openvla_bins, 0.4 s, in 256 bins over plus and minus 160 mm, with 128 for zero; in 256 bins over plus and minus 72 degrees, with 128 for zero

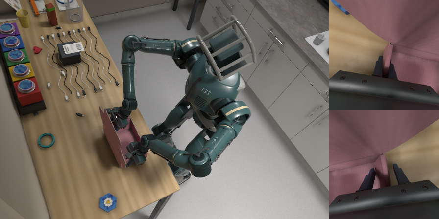R -293 103 1536, -57 61 55, -46 -79 40, 51. L -193 277 1453, -56 61 56, -46 -79 41, 9. Base. Camera 1415, 17 -53 -83

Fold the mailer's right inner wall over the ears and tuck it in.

126 125 130 128 128 129 22 128 128 128 128 128 128 0 128 128 128
